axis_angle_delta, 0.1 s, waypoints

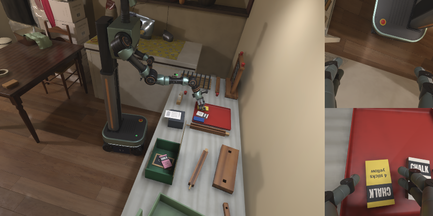R 730 -222 854, 54 -16 -82, -14 -99 11, 70, tips 0 -44 145, 12 42 146, -12 43 146. L 180 321 678, -9 -10 -99, -98 -18 11, 126, tips 0 75 145, 12 -74 147, -12 -74 147. Base. Camera 452 -1456 1831, -3 76 -65, 99 11 8

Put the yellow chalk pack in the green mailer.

right position: -0.1 0.0 -1.1; rotation: -0.14 0.02 -0.99 0.8; gripper: 6.9; thumb: 0.0 0.0 0.0; index: 0.0 0.0 0.0; middle: 0.0 0.0 0.0
left position: 0.0 0.0 0.0
base: 0.0 0.0 0.0
